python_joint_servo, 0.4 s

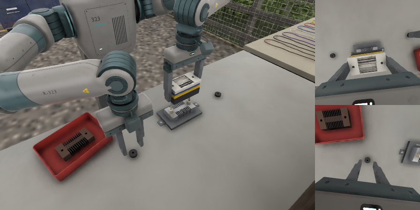R joints 92 34 -83 94 92 -98 -119, 638 -181 55, -1 0 -100, 0 100 0, 44. L joints 111 22 -100 99 109 -85 74, 579 55 117, 0 0 -100, -1 -100 0, 110. Torso joints 595. Base. Camera 927 -278 512, -60 39 -70, 56 83 -1
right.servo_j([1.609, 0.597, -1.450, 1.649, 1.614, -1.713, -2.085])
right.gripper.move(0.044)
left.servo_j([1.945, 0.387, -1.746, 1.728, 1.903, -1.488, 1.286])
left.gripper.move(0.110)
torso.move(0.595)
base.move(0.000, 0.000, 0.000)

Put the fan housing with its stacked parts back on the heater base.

left.servo_j([1.933, 0.386, -1.752, 1.736, 1.890, -1.479, 1.294])
left.gripper.move(0.100)
